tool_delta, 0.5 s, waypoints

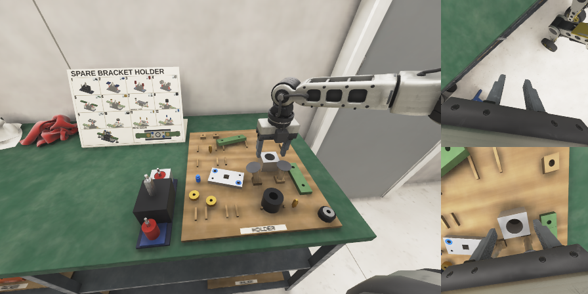R 168 379 419, 0 100 0, 100 0 7, 72. L -495 278 2, 0 100 0, 69 0 -72, 36. Base. Head -20 40. Camera 1256, 0 65 76, 100 0 0

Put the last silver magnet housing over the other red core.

R500500530500500501500 L500500500 B500500500
